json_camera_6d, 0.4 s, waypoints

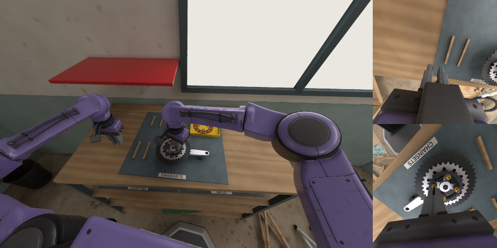R -41 104 584, 0 70 72, -85 -38 37, 4. L -320 81 582, 0 70 72, 100 6 -6, 16. Base. Head 13 46. Camera 597, 0 -70 -72
{"right": {"position": [-0.041, 0.104, 0.584], "rotation": [-0.528, 0.611, -0.589, -0.849, -0.378, 0.369], "gripper": 0.004}, "left": {"position": [-0.320, 0.081, 0.582], "rotation": [0.087, -0.714, 0.695, 0.996, 0.064, -0.059], "gripper": 0.016}, "base": [0.000, 0.000, 0.000], "head": [0.220, 0.800]}

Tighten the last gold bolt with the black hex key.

{"right": {"position": [-0.042, 0.096, 0.575], "rotation": [-0.440, 0.643, -0.627, -0.898, -0.320, 0.302], "gripper": 0.000}, "left": {"position": [-0.321, 0.081, 0.581], "rotation": [0.093, -0.713, 0.695, 0.996, 0.064, -0.069], "gripper": 0.016}, "base": [0.000, 0.000, 0.000], "head": [0.218, 0.801]}
